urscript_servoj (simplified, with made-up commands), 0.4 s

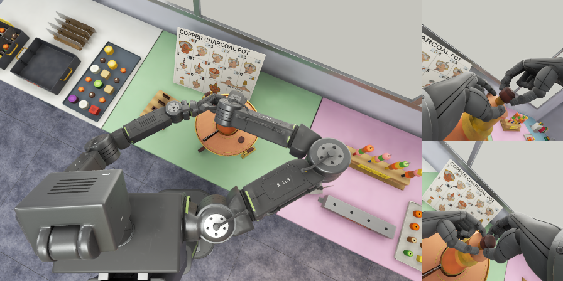R joints 108 68 -119 132 48 -77 95, 457 -275 365, 0 0 -100, 92 -39 0, 19, tips 11 22 104, 20 55 105, 5 53 104, -9 35 47, -18 35 43. L joints 44 0 -71 66 139 -18 -10, 462 -263 333, -43 -90 -4, -90 43 -1, 14, tips 18 -22 104, 16 -60 106, 5 -37 62, -8 -34 55, -17 -33 49. Torso joints 902. Base. Camera 92 -200 1228, 26 0 -96, -1 -100 0
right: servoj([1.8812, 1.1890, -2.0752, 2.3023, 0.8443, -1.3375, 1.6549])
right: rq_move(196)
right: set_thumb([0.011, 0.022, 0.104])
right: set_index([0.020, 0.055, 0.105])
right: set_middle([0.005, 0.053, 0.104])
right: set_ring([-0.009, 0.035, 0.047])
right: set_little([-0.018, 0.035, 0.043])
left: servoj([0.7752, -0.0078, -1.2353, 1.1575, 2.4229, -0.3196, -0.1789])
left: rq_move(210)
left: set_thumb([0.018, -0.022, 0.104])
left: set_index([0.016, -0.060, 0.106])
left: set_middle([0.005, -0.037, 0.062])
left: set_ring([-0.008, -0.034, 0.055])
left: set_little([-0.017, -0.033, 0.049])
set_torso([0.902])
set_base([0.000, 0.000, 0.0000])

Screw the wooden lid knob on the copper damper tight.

right: servoj([1.8874, 1.1959, -2.0720, 2.2970, 0.8527, -1.3137, 1.6133])
right: rq_move(188)
right: set_thumb([0.011, 0.021, 0.104])
right: set_index([0.020, 0.056, 0.105])
right: set_middle([0.005, 0.054, 0.104])
right: set_ring([-0.008, 0.035, 0.047])
left: servoj([0.7742, -0.0115, -1.2433, 1.1420, 2.4213, -0.3214, -0.1769])
left: rq_move(205)
left: set_thumb([0.013, -0.020, 0.105])
left: set_index([0.012, -0.060, 0.105])
left: set_middle([0.005, -0.037, 0.061])
left: set_ring([-0.008, -0.034, 0.054])
left: set_little([-0.018, -0.033, 0.048])
set_base([0.000, 0.000, -0.0004])
